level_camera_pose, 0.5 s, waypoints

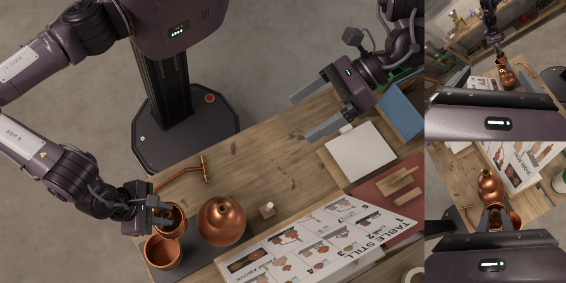R -113 945 204, 55 84 3, 4 1 -100, 23. L 165 691 335, -77 53 -36, -9 47 88, 110. Base. Camera 2022, -1 93 38, 100 1 0
R472736301555584503504501400023 L541673334423553464491547588110 B500500500

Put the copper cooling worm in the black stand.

R465741286555584499497500400000
